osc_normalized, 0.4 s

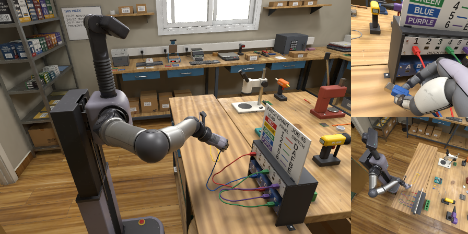R 519 -126 170, 36 43 -82, 76 -65 0, 3, tips 13 29 104, 13 49 105, 6 38 52, -9 36 47. Base. Camera 251 -867 737, 8 88 -47, 99 -11 -4

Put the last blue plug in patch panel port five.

[0.146, -0.426, 0.167, -0.008, 0.010, -0.501, 1.00, -0.007, -0.054, 0.024, -0.009, 0.055, 0.029, 0.000, 0.000, 0.000, 0.000, 0.000, 0.000, 0.000, 0.000, 0.000]
